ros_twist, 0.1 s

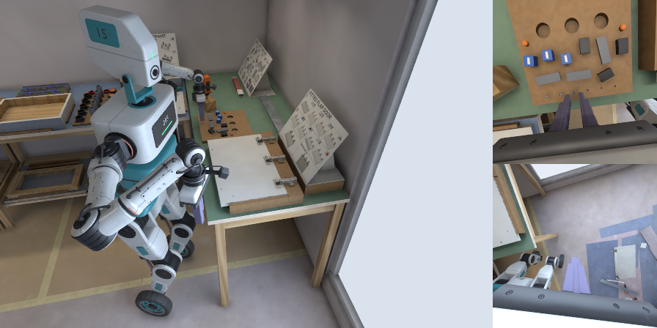R 378 -340 279, 0 0 -100, 0 -100 0, 0. L 79 590 51, 0 0 -100, 40 -92 0, 21. Base. Camera 636 -933 1028, -14 76 -64, 98 19 1

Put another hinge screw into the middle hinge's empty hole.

right_twist: {linear: {x: 0.000, y: 0.000, z: 0.000}, angular: {x: 0.00, y: 0.00, z: 0.00}}
right_gripper: {position: 0.000}
left_twist: {linear: {x: -0.005, y: -0.001, z: -0.037}, angular: {x: 0.00, y: 0.00, z: 0.00}}
left_gripper: {position: 0.021}
cmd_vel: {linear: {x: 0.000, y: 0.000}, angular: {z: 0.00}}
